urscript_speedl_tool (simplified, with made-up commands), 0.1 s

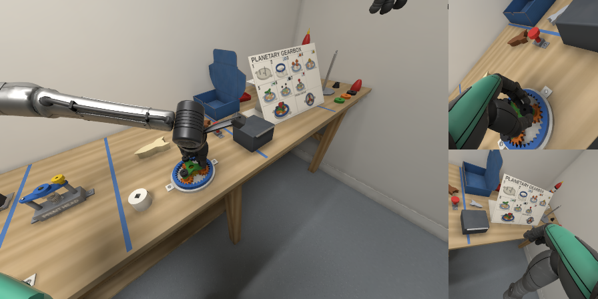R 239 -2 265, -1 100 1, 9 0 100, 96, tips 15 -12 123, 21 106 124, 4 106 125, -13 107 122, -28 104 102. L -92 329 326, -1 100 -1, 33 0 -95, 17, tips 16 -31 124, 24 -63 125, 6 -63 125, -10 -40 60, -21 -40 55. Base. Camera 385, -4 66 75, 100 7 0

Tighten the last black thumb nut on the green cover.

right: speedl(in_tool([0.000, 0.000, 0.000, 0.00, 0.00, 0.00]), a=5)
right: rq_move(0)
right: set_thumb([0.000, 0.000, 0.000])
right: set_index([0.000, 0.000, 0.000])
right: set_middle([0.000, 0.000, 0.000])
right: set_ring([0.000, 0.000, 0.000])
right: set_little([0.000, 0.000, 0.000])
left: speedl(in_tool([0.000, 0.005, 0.001, -0.01, -0.01, 2.09]), a=5)
left: rq_move(252)
left: set_thumb([0.001, -0.013, -0.006])
left: set_index([0.000, 0.000, 0.000])
left: set_middle([0.000, 0.010, -0.004])
left: set_ring([0.000, 0.000, 0.000])
left: set_little([0.000, 0.000, 0.000])
set_base([0.000, 0.000, 0.00])
